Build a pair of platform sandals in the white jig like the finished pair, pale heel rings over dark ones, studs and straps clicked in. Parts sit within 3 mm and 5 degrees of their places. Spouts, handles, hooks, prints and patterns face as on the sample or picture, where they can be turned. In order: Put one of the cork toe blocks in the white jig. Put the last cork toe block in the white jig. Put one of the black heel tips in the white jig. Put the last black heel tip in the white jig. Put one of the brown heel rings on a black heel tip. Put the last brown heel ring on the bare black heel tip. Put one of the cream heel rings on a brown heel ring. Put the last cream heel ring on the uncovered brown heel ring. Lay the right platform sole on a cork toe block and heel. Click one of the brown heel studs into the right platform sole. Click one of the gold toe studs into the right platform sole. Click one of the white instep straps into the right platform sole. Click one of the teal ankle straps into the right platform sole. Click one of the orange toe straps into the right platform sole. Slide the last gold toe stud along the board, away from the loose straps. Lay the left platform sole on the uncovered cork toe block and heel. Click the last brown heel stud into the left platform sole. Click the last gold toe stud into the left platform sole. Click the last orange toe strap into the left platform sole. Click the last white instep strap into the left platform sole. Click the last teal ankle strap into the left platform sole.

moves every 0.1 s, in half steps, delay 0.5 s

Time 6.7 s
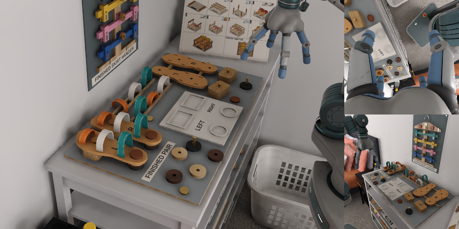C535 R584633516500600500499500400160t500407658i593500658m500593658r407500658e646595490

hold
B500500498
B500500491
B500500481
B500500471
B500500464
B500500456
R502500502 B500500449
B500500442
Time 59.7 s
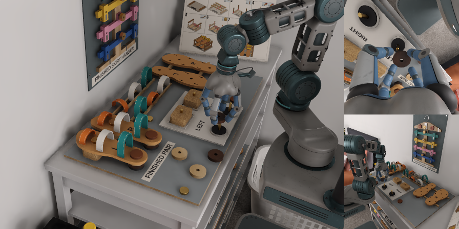C535 R550687519499600500460499408062t500460658i533500663m500540657r468500663e617594530

hold
hold
hold
hold
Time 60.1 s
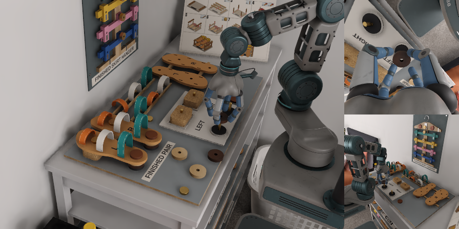C535 R552690521499600500460500408062t500460658i533500663m500540657r468500663e617594530

R500506500
R500512502
R500516502
R500518500
R500528500
R500536500
R500536500
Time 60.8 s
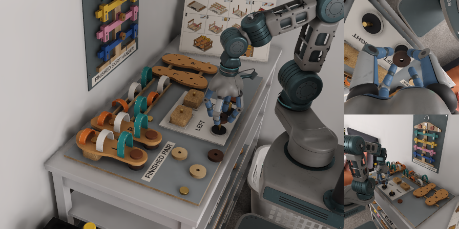C535 R552691521500600500460500408062t500460658i533500663m500540657r468500663e617594530

R500530500
R500518500
hold
hold
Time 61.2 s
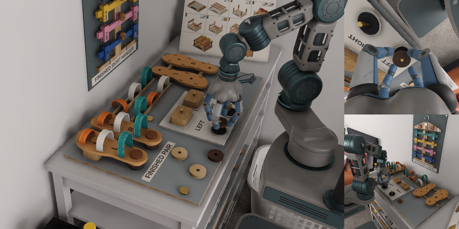C535 R552696521500600500460500408062t500460658i533500663m500540657r468500663e614594529

hold
Ri505500500r496500500
Ri504500499r496500499
Ri504500499
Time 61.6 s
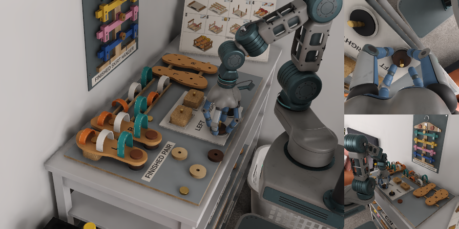C535 R552701521500600500460500408062t500460658i533500663m500540657r468500663e610594529

Ri504500499r496500499
Ri504500499r496500499
Ri504500499r496500499
Ri504500499r496500499
Ri504500499r496500499
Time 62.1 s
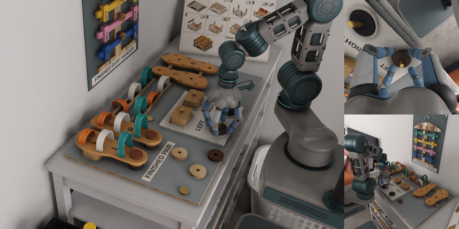C535 R552701521500600500460500408062t500460658i536500662m500540657r465500662e610594529

Ri504500499r496500499
Ri503500499r496500499
Ri501500499
Ri499500499r499500499
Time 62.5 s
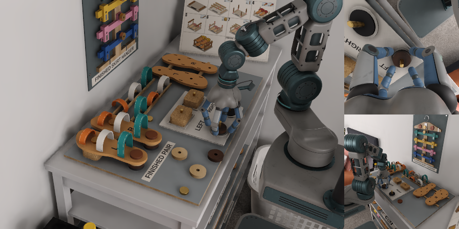C535 R552701521500600500460500408062t500460658i540500661m500540657r461500661e610594529

R500496500i496500498r504500498
R500480500r504500498
R500462494
R496444470500506500500
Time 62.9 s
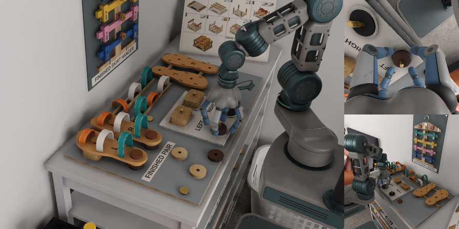C535 R552701521500600500460500408062t500460658i545500660m500540657r456500660e610594529

R489438443500512500500
R483458411500522498500
R480490393498530498500
R480520393498528498500
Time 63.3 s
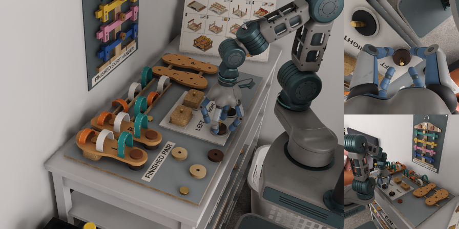C535 R552697521499600500460500408062t500460658i541500658m500540657r459500658e613594529

R484540409500522500500
R491546442500514500500
R496540474e472504476
R500524494
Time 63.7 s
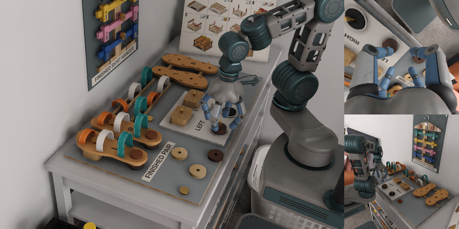C535 R549688507499600500449500414062t500459658i541500658m500540657r460500658e613594530

hold
R498502498
hold
hold
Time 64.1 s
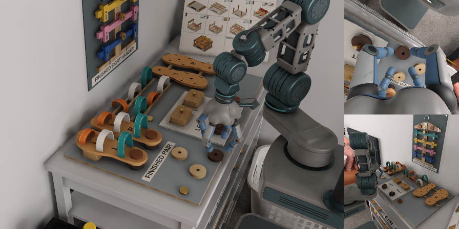C535 R546696491500600501438501422062t500459658i541500658m500540657r460500658e599594524

hold
hold
R502510500
R502520500
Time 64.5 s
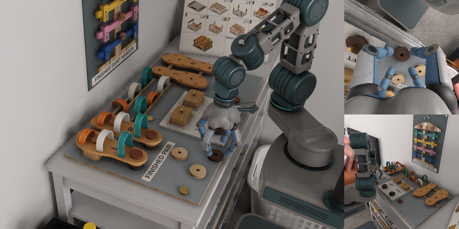C535 R546698490500600500438500422062t500459658i541500658m500540657r460500658e598594523

R502528500
R500532500
R500526500
R500518500
R502508500
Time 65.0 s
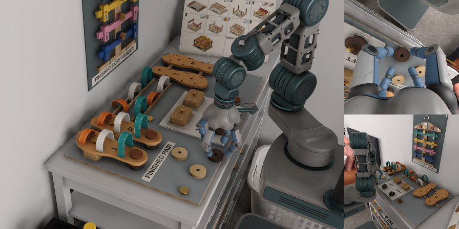C535 R546700490500600500438500422062t500459658i541500658m500540657r460500658e597595522

hold
hold
hold
Ri496500501r504500501
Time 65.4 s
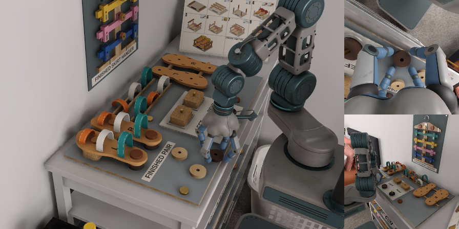C535 R546705490500600500438500422062t500459658i541500658m500540657r460500658e594595520

hold
hold
Ri496500501r504500501
Ri496500501r504500501
Ri496500501r504500501
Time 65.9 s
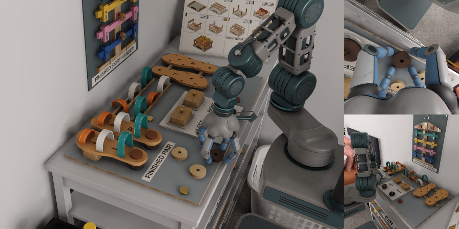C535 R547706490500600500438500422062t500459658i541500658m500540657r460500658e594595520

Ri496500501r504500501
Ri496500501r504500501
hold
Ri496500501r504500501
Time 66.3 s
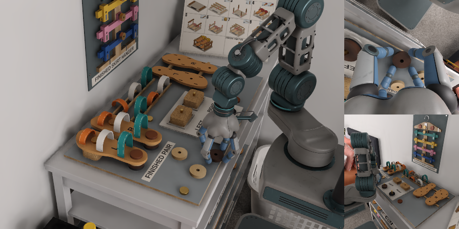C535 R547706490500600500438500422062t500459658i536500659m500540657r465500659e594595520

R500502500
hold
R500502500i494500499r505500500
R500492500
R500478500
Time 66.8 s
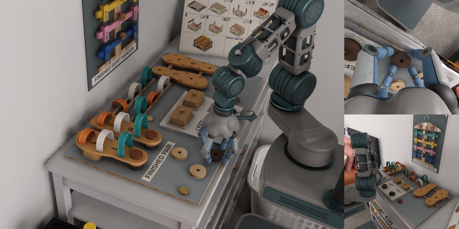C535 R547706490500600500438500422062t500459658i533500662m500540657r467500661e594595520

R502454506r506500499
R507436518i495500499
R515434549
R523444583
R530460604
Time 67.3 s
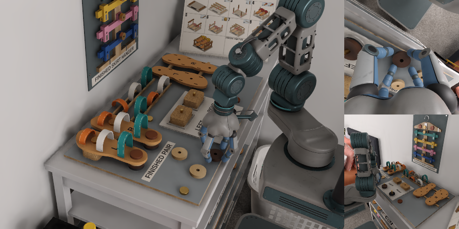C535 R546704490500600500438500422062t500459658i533500662m500540657r467500663e595595521

R533474612
R533484614
R535490614
R533492614
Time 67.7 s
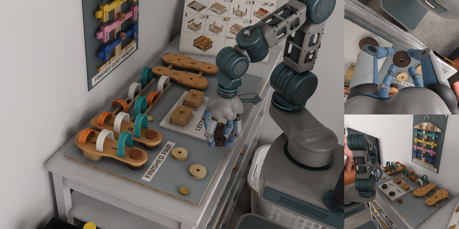C535 R549692497500600500438500422062t500459658i533500663m500540657r468500663e604594526

R533494612
R530502600
R525512583
R513522553
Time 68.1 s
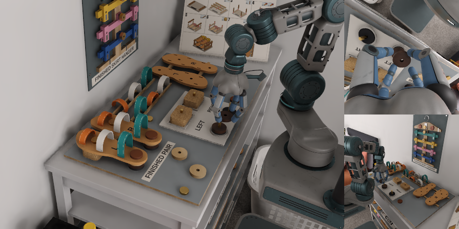C535 R557686524500600499438499422062t500459658i533500663m500540657r468500663e624594530

R506526526
hold
hold
hold
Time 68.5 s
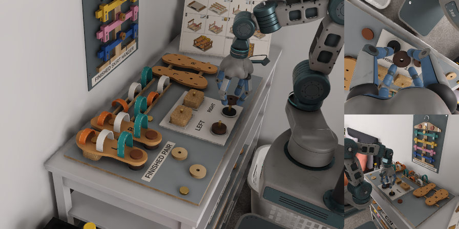C535 R563686544500600499438499422062t500459658i533500663m500540657r468500663e628594528

R498502500
hold
R500500500
hold
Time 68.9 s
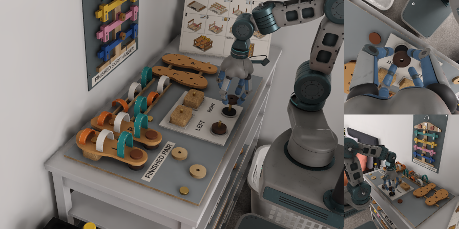C535 R564690549500600500438500422062t500459658i533500663m500540657r468500663e626594529

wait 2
R500506500
R502514500
R502518500
R500518500
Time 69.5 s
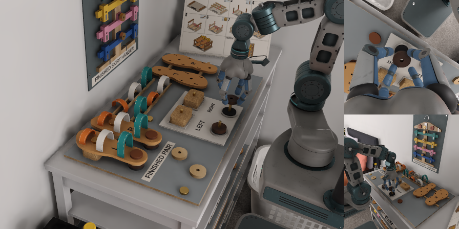C535 R564690549500600500438500422062t500459658i533500663m500540657r468500663e626594529

R500526500
R500534500
R500536500
R500530500
R500518500
